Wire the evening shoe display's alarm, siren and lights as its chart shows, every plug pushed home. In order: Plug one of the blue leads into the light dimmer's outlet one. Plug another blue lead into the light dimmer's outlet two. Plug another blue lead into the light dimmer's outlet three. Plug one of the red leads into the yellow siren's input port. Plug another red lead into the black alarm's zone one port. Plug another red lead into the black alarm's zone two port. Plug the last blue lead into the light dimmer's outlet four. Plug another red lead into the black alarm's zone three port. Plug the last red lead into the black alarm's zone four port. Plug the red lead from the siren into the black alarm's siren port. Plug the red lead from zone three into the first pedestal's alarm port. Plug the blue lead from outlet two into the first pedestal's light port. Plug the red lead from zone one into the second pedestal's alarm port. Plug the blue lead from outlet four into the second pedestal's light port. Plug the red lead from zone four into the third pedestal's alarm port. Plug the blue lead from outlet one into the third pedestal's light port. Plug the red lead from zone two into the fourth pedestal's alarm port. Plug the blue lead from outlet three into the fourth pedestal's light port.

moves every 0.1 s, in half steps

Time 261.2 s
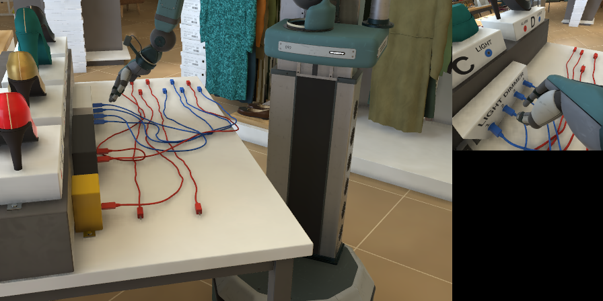C524 R419639648456573448455532583007t515531624i515563626m507543570e486510649

R529500393508468501500m500500502
R530500391508466501500m499500502
R530498391510466502500m499500502
R528498391510466502500m500500502
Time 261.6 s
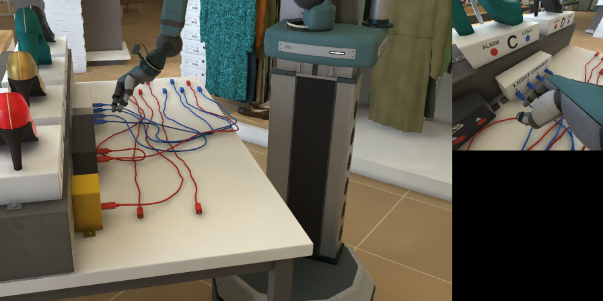C524 R426639625469577444435526572007t515531624i515563626m506543572e487508637

R528500391509466504500
R529500393509466504500m500501502
R530498396509466504500
R530498396509466504500
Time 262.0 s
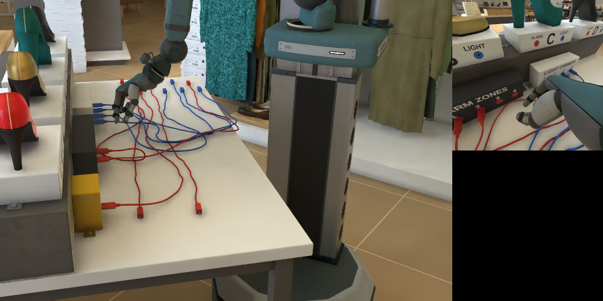C524 R432639603481580444418519554008t515531624i515563626m506544574e488508625

R530498396509464504500
R528498395509464506500
R528498395509466506500
R531500394509466506500
